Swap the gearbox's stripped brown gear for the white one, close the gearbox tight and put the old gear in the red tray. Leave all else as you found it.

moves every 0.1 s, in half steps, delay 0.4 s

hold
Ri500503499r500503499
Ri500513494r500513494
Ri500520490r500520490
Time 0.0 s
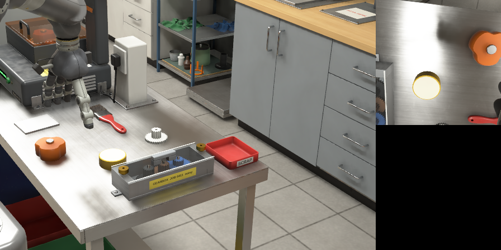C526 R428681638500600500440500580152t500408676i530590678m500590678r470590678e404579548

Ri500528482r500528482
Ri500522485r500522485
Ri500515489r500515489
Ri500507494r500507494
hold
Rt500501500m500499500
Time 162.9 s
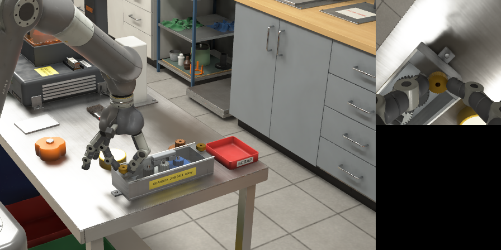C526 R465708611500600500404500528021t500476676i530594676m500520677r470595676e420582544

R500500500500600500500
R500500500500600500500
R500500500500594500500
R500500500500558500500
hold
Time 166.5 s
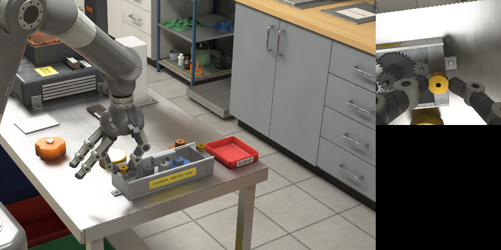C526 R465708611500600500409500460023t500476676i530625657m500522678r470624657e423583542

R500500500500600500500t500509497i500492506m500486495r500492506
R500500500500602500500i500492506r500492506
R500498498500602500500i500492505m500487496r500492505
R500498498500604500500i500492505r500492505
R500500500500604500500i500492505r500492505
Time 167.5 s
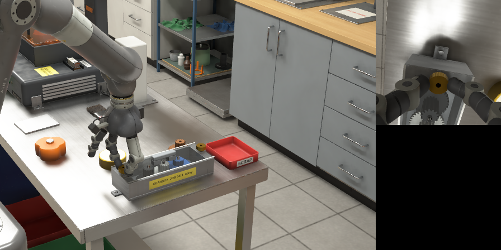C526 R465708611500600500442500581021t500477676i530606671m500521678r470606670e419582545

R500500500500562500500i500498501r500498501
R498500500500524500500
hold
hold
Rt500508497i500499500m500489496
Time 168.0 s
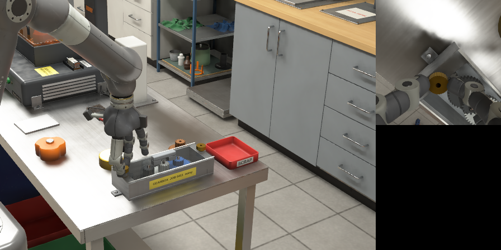C526 R465708611500600500531500595021t500477676i530597675m500521678r470596676e416582547

R500498500500498500500t500503499m500495499
R500498500500494500500t500499500i500501500m500501500
R500500500500484500500t500498500i500501500m500502500
R500500500500450500500t500497500m500503500
R500500500500416500500t500496500m500504500
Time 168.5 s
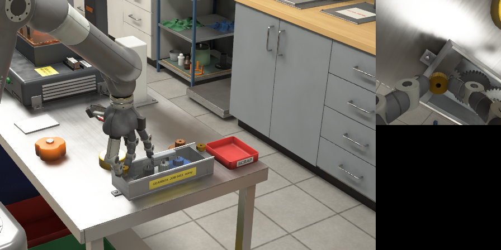C526 R465708611500600500541500591021t500477676i530595676m500521678r470595676e416582547

R500500500500400500500
R500500500500398500500
R500500500500398500500i500514492r500514492
R500500498500396500500i500517490r500517491
R502500498500398500500i500516490r500520488
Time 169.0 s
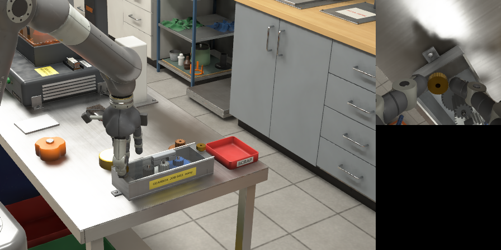C526 R465708611500600500505500600028t500473676i530596676m500524678r470595676e417582546

R502500500500398500500i500514490r500516489
R500500500500398500500i500513490r500512490
R500500500500398500500i500510492r500509493
R500500500500398500500
R500500500500406498500
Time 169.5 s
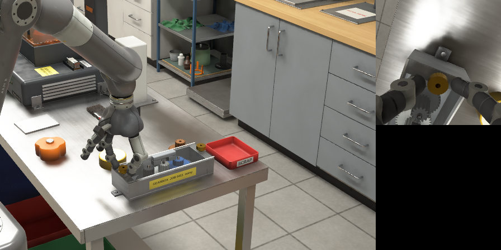C526 R465708610500600500414500551032t500471676i530612667m500526678r470613666e419582544

R500500500500442500500i500501499
R500498500500480500500i500501499
hold
R500500500
Rt500505500m500495500
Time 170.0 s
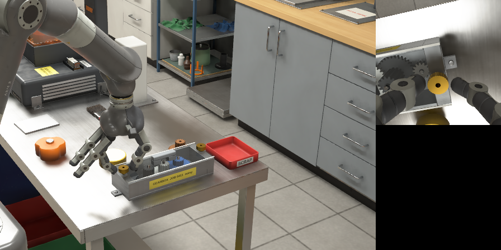C526 R465708611500600500405500468032t500471676i530624658m500526678r470624657e422583542

Rt500506500m500494500
hold
R500500500500502500500t500506500m500494500
Rt500503499i500499501m500495498
R500500500500506500500t500506497i500495504m500490496r500497503
R500500500500516500500t500508496i500493506m500486494r500493506
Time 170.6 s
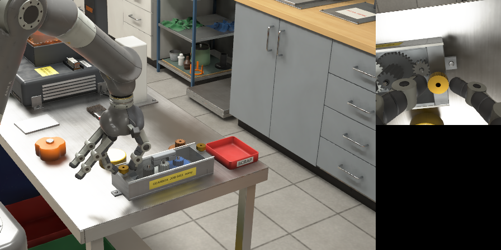C526 R465708611500600500409500459026t500474676i530625657m500523678r470624657e422583542

R500500500500550500500i500493506r500493506
R500500500500584500500t500509497i500492506m500486495r500492506
R500498500500600500500i500492506r500492506
R500498500500602500500i500492506r500492506
R500500500500602500500i500492505r500492505
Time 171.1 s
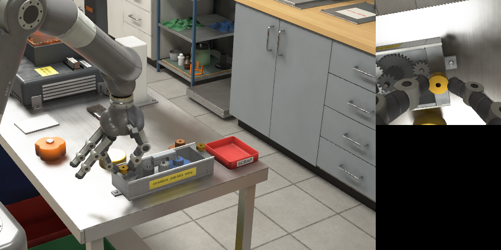C526 R465708611500600500406500465021t500476676i530621660m500521678r470622659e422583542

R500498500500602500500i500492505r500492505
R500498498500604500500i500493504r500494504
R500500498500604500500i500493504r500493504
R500498500500602500500
R500498500500602500500i500495503r500497501
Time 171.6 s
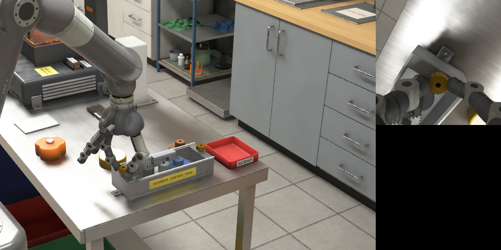C526 R465708611500600500415500552021t500476676i530610669m500521678r470610669e420582544

R498500500500600500500i500496502r500498501
R498498500500594500500r500497501
R500498500500560500500
R500500500500522500500
Ri500499500r500496501
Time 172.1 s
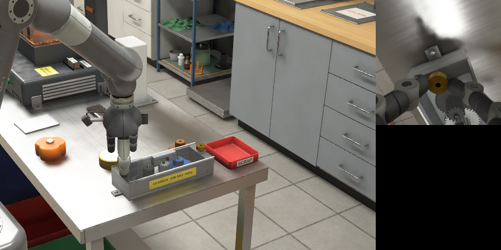C526 R465708611500600500487500599021t500476676i530601674m500521678r470601674e417582546

hold
R498498500t500507498m500489497r500498501
R498498500500498500500t500503499m500496499r500502500
R500498500500496500500t500499500i500501500m500501500r500503499
R500500500500494500500t500498500m500502500
R500500500500488500500t500497500m500503500
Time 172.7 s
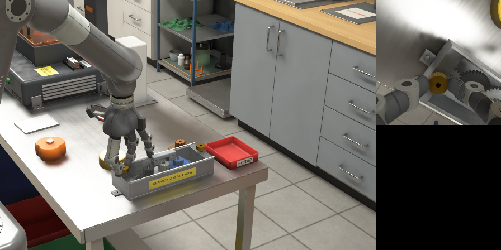C526 R465708611500600500542500591021t500477676i530596676m500521678r470595676e416582547

R500500500500454500500t500496500m500503500
R500500500500418500500t500497500
R500500498500402500500i500512493m500502500r500512493
R500500498500398500500i500516490r500519489
R500500500500396500500i500516490r500520488
